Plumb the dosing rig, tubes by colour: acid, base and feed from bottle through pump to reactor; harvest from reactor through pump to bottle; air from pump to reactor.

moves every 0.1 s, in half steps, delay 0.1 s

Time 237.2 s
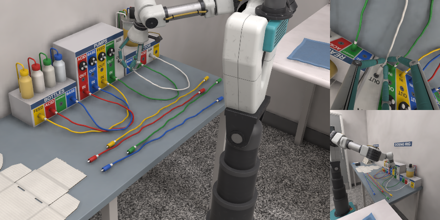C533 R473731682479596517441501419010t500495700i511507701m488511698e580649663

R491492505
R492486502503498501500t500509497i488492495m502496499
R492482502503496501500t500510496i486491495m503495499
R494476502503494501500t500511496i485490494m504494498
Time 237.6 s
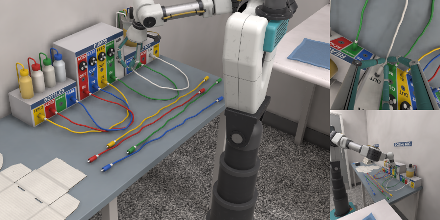C533 R473730682479596517442501419010t500495700i511507701m489511698e579649663

R494476502502494499500t500512495i484489493m505493497
R494480502t500513495i482489493m507492497
R494486500503496501500t500511497i486491495m503495499
Rt500509497i487491495m501495499
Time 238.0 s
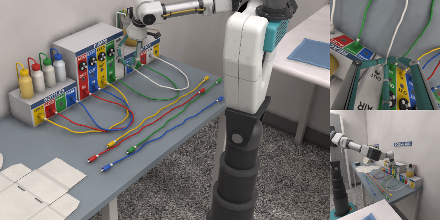C533 R473728682479596517444502417009t500495700i511508701m489511698e579648664

hold
R494492502501500502500t500509496
hold
hold
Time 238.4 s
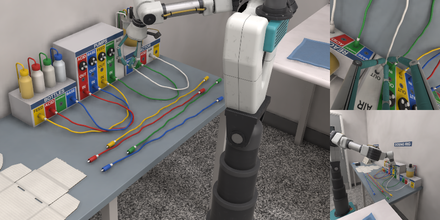C533 R473728682479596516444502417009t500495700i511507701m489510697e579648664

hold
R493490504
R490488508
R486488509
R484490509
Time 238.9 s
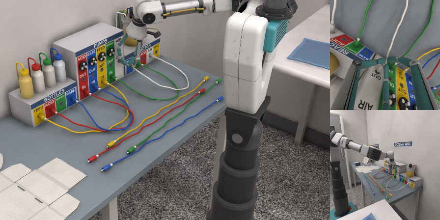C533 R472728682479596516444502417009t500495700i511507701m489511697e579648664

R484490509
hold
R486490509
Rt500510497i484492495m500494500
